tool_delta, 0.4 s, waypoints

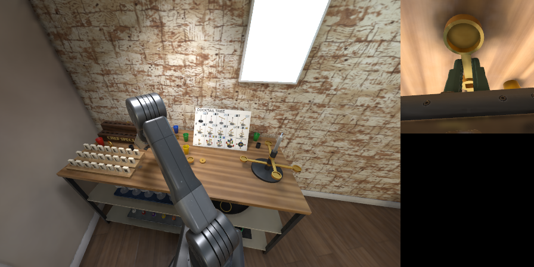R -210 666 625, 31 95 2, -8 0 100, 13. Base. Head 9 36. Camera 1487, 0 58 81, 100 0 0

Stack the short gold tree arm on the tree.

R353434468502499508487 B500500500
